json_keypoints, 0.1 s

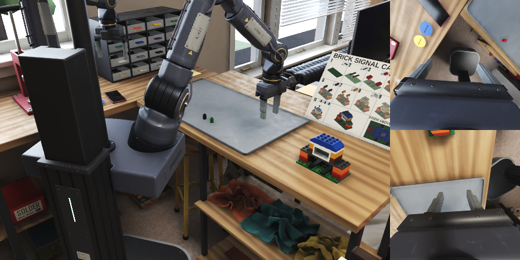R 310 -494 138, 0 0 -100, -82 57 0, 56. L 433 186 269, 0 0 -100, 0 -100 0, 110. Base. Camera -863 -586 700, 84 27 -48, 29 -96 -3
{"right": {"points": [310.7, -493.8, 257.6, 341.6, -515.3, 137.4, 278.7, -472.1, 137.7]}, "left": {"points": [433.6, 185.8, 388.7, 433.3, 121.0, 268.6, 433.3, 251.0, 268.8]}, "base": [0.0, 0.0, 0.000]}

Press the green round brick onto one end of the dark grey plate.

{"right": {"points": [334.2, -445.9, 246.0, 365.1, -467.0, 125.8, 301.7, -424.4, 126.3]}, "left": {"points": [433.5, 185.9, 388.6, 433.3, 120.9, 268.5, 433.3, 250.9, 268.6]}}
